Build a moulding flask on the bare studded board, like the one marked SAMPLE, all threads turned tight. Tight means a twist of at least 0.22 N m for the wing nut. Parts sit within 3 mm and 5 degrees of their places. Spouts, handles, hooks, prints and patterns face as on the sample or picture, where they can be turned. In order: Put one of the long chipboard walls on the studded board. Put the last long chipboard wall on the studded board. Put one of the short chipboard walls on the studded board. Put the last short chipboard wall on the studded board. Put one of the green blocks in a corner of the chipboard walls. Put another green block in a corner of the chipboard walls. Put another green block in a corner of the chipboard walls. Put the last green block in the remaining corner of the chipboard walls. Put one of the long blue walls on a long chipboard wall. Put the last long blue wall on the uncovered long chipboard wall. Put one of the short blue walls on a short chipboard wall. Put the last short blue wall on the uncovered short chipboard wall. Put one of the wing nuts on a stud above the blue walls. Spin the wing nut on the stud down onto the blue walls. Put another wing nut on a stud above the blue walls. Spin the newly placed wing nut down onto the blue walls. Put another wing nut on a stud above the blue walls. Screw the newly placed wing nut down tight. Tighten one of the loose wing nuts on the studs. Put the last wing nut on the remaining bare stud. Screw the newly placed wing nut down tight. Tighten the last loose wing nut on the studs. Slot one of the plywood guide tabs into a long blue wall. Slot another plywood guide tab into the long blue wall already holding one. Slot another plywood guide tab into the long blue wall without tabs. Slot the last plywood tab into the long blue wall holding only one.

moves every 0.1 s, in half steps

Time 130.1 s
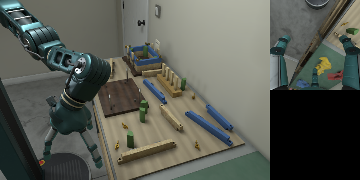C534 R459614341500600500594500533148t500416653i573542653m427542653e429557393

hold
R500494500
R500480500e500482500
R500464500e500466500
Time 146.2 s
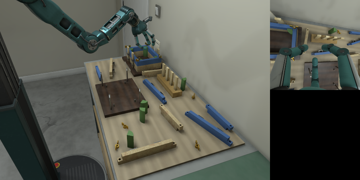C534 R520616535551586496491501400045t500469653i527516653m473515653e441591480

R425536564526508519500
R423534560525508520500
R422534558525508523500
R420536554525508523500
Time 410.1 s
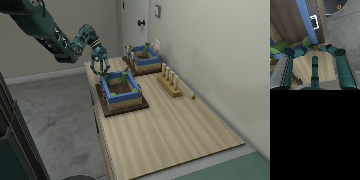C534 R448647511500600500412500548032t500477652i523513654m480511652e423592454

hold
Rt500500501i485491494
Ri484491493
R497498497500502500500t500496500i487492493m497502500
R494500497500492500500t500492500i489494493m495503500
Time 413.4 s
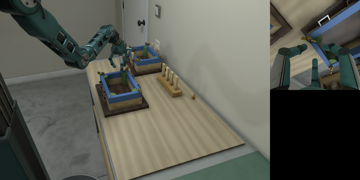C534 R476644518500600500429500429052t500466653i530517652m470517652e436595446

R500522500
R501516501
R510508504
R520500508
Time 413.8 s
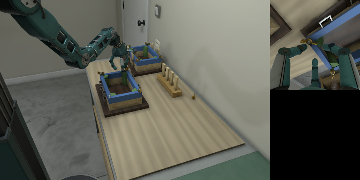C534 R478647519500600500429500429052t500466653i530517652m470517652e436594447

R526498505
R527500498
R524500492
R519500491t500498500
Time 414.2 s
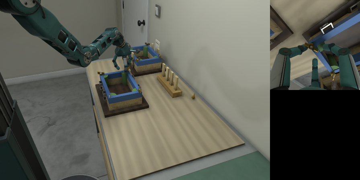C534 R482647519500600500430500429050t500467652i530517652m470517652e439593448

R515500492
Rt500497500
hold
Rt500497500
hold
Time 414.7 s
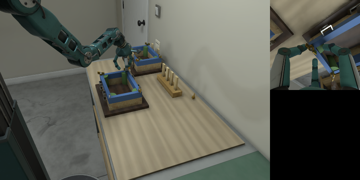C534 R483647519500600501430500429051t500466652i530517652m470517652e440593447

R508498491
R511498485t500498501
R511500483
R511500483
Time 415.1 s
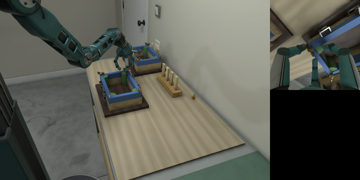C534 R484646517500600501430500429053t500463653i530517652m470517652e440594446

R508500483t500501500
R505502483t500502500
R504502484t500503499
R502500486t500502499i498499500m502499500
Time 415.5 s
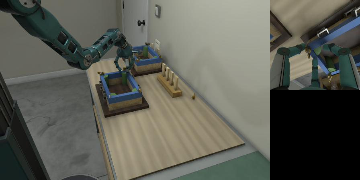C534 R484646515500600501430501429054t500462653i530517652m470517652e440595445

R504490487t500509498i492495498m508495498
R504480490t500518495i482489493m518490493
R503472494t500528490i474485486m526485486
R501472499t500529488i476486486m523487486
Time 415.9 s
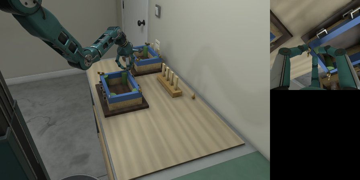C534 R485643515500600501430501429021t500472651i513507646m487507646e440594445

R503482506499506501500t500522491i485491492m515492493
R505488515500508500500t500507499i493496499m507496499
R505496518500506500500t500485509i514508510m486508510
R506500514500504500500t500487508i515509509
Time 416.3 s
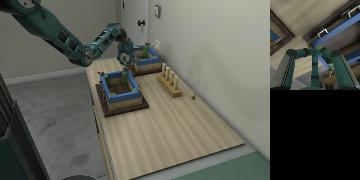C534 R486640517500600500427500432003t500487647i508504646m492505646e441592448

R505502507i513507507
hold
hold
hold
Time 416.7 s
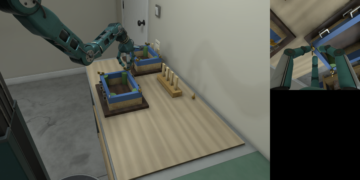C534 R487640518500600500426500433029t500478652i520512653m480512652e442591449

R501506501499486499500t500499500
R503514503499474499500
R504522501500482500500
R501526499
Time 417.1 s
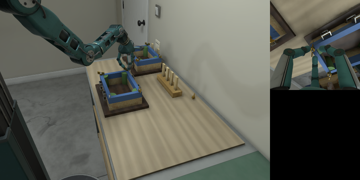C534 R487643518500600500435500424030t500477652i520512653m480512652e442591448

R499522499500498500500
R499514499500502500500
R497506500500514500500
R497502500500526500500
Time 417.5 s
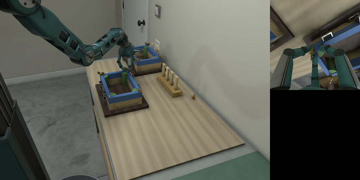C534 R487647518500600500432500427030t500477652i520512653m480512652e442592448

R497500500501532499500
R497500500501532499500
R497500500500532500500
R497500500500534500500
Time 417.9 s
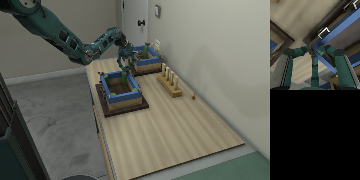C534 R486647518500600500416500445031t500475653i520512653m480512652e440591450

R499500501500534500500
R499500501500534500500t500502500m500500501
R499500501500532500500t500503500
R499500501500532500500
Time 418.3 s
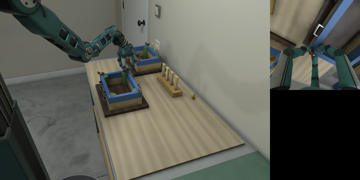C534 R485647518500600500405501467031t500475653i520512653m480512653e440589452

R499500501499534501500t500504499
R500500503499536501500t500504498
R500500503500534500500t500505498
R499500501499534499500
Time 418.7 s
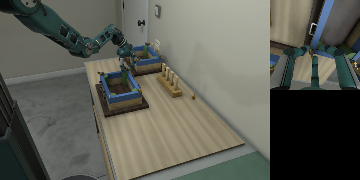C534 R484647518500600500400500492031t500475653i520512653m480511653e440586456

R501500501500534500500
R501500501500534500500t500506498
R501500501499536501500t500507498m500500499
R501500501499536501500t500507497
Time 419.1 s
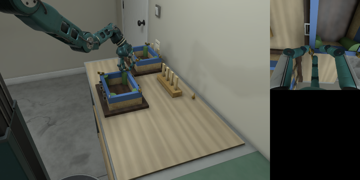C534 R484647519500600500401500516031t500474653i520512653m480511653e441581461

R501500501500532500500t500508497m499500500
R503500500500526500500t500509497
R504500498500516500500
Rt500510496
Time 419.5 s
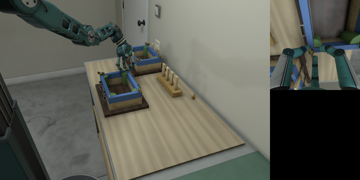C534 R483647519501600500405501532031t500474653i520512653m481511652e442576465

Rm498501500
Rt500511496
Rt500508496i503502499m495503500
R504500498499496501500t500505496i505503499m492505500
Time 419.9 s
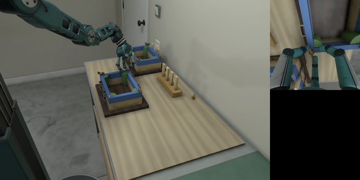C534 R483647519501600500405501532031t500474653i521512653m480511652e442576465

R506500497499488501500i504503500m491505501
R506498497501480501500t500504497m491505501
R504496498501476501500t500503499m491505502
R501490499500480500500t500501500m493504502
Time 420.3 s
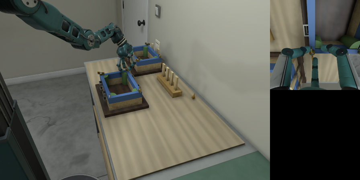C534 R484647518500600500402500521037t500477650i525514652m475515652e441580462

R501482499500486500500t500497502i498499500m499500501
R501474499500492500500t500494502i493496500m500500499
R507464495501498499500t500501500i493496497m508496497
R528462485501498496500t500515495i481489490m522487491
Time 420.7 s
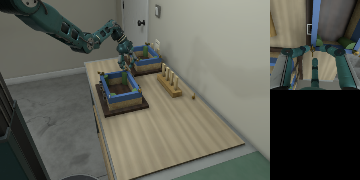C534 R485641518501600500401501512037t500474652i520511652m473516652e441583459

R550464475501496493500t500503501i498499501m503498501
R570462469502496491500t500500502i502501503m502499502
R582458464502496491500t500498503i505503505m497502504
R586458463501496493500t500503501m502499501
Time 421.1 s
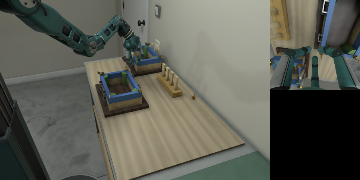C534 R499632512507600502401506509024t500479652i516509652m480511652e446584455

R588458461501496493500m503498501
R588458461502496491500t500502499i497498499m503499499
R585458461502496491500t500512494i483490491m515491492
R585458461501496493500t500500501i499500500m502499500
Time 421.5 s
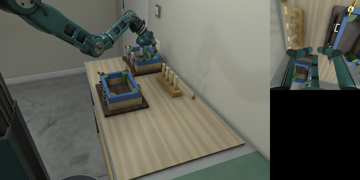C534 R519623503512599504401512506012t500485651i511506651m486508650e454583451

R588460461501498493500t500497502
R588460461502498491500
R586460463502496491500
R588460461501496493500
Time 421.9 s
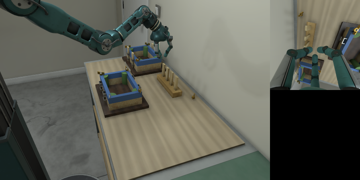C534 R538614494517598505402517503017t500483652i514508652m485509652e464577448

R588462461501496493500i501501500
R588462461502496491500
R588462461502496491500
R586462460502496491500
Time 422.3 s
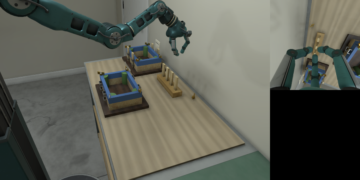C534 R558605485522597507403522501018t500483653i515509652m485509652e475569444

R585462461502496491500
R579466464502498491500
R571472467502498491500
R554482477502496491500
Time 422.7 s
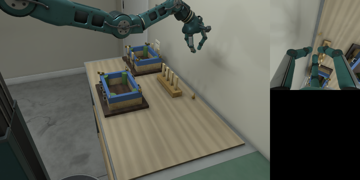C534 R575598477528596509404528499018t500483653i515509652m485509652e485556440

R536490484501496493500
R518496492
R504498498500500497500
R500500500
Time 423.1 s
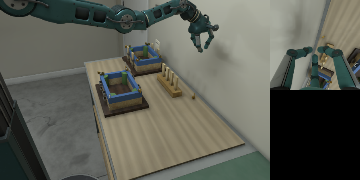C534 R580597475531595510405531497018t500483653i515509652m485509652e487553439

hold
hold
hold
R500504500
R499512501e500514500
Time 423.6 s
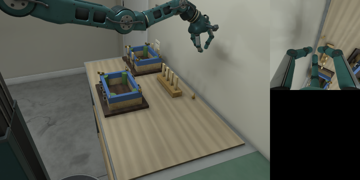C534 R580597475531595510405532497018t500483653i515509652m485509652e487553439

R499522501e500526500
R500532500e500534500
R500536500e500538500
R500544500e499542499
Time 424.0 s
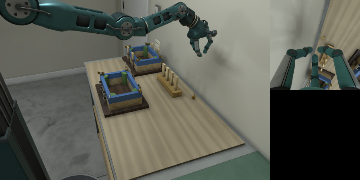C534 R580604475531595510405532497018t500483653i515509652m485509652e487560439

R500552500e500544500
R500552500e500544500
R500548500e500544500
R500542500e500544500
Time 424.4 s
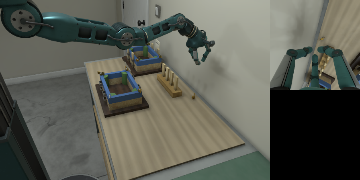C534 R580615475531595510405532497018t500483653i515509652m485509652e487570439

R500540500e500544500
R500540500e500544500
R500542500e500544500
R500544500e500544500
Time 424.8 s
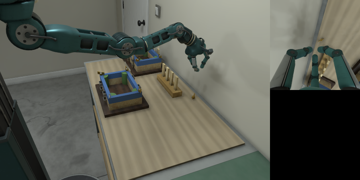C534 R580624475531595510405532497018t500483653i515509652m485509652e487579439

R500544500e500544500
R500544500e500544500
R500544500e500542500
R500540500e500540500
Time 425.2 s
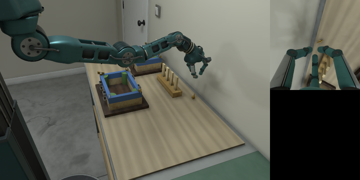C534 R580634475531595510405532497018t500483653i515509652m485509652e487589439

R500540500e500542500
R500540500e500544500
R500544500e500544500
R500544500e500544500
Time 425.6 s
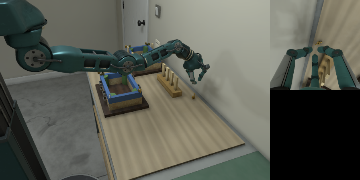C534 R580644475531595510405532497018t500483653i515509652m485509652e487599439

R500544500e500544500
R500544500e500544500
R500544500e500544500
R500544500e500544500
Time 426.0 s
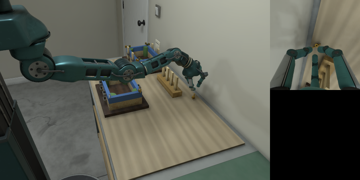C534 R580653475531595510405532497018t500483653i515509652m485509652e487608439

R500542500e500544500
R500538500e500544500
R500530500e500542500
R500522500e500528500
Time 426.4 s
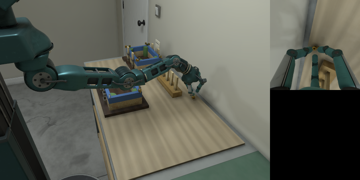C534 R580661475531595510405532497018t500483653i515509652m485509652e487618439

R500512500e499512499
hold
R499502499
hold
hold
